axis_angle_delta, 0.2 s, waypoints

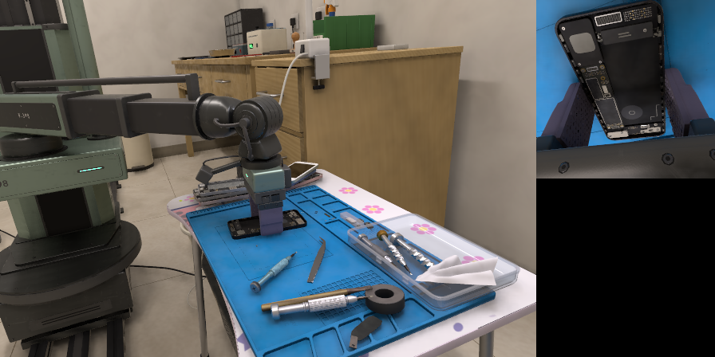R 605 443 17, 0 0 -100, -99 13 0, 67. Camera 1170 236 303, -88 34 -33, 38 92 -7

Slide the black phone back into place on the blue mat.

position: 0.2 -0.3 0.0; rotation: 0.00 0.00 1.00 1.5; gripper: 6.4
